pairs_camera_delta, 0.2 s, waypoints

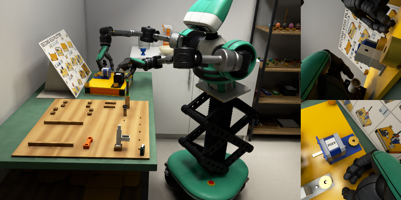R -229 -171 1614, 49 84 24, -77 54 -33, 12, tips 15 33 124, 24 61 125, 6 61 125, -10 40 66, -21 39 59. L -154 -136 1504, -58 72 -38, 73 66 15, 15, tips 15 -26 124, 15 -68 125, 6 -43 71, -10 -41 64, -22 -40 57. Base. Camera 1378, 3 -92 -38

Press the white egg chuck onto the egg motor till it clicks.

R: position x=-1 y=+6 z=+2 rotation rx=+0.2 ry=+0.1 rz=-0.5 grip=+9 thumb thumb_x=+0 thumb_y=+0 thumb_z=+0 index index_x=+0 index_y=+0 index_z=+0 middle middle_x=+1 middle_y=+18 middle_z=+5 ring ring_x=+0 ring_y=+0 ring_z=+0 little little_x=+0 little_y=+0 little_z=+0 | L: position x=+0 y=-3 z=+12 rotation rx=+0.0 ry=-1.4 rz=-0.6 grip=-1 thumb thumb_x=+0 thumb_y=+0 thumb_z=+0 index index_x=+0 index_y=+0 index_z=+0 middle middle_x=+0 middle_y=+0 middle_z=+1 ring ring_x=+0 ring_y=+0 ring_z=+2 little little_x=+0 little_y=+0 little_z=+2 | base forward=+0 left=+0 turn_left=+0.0
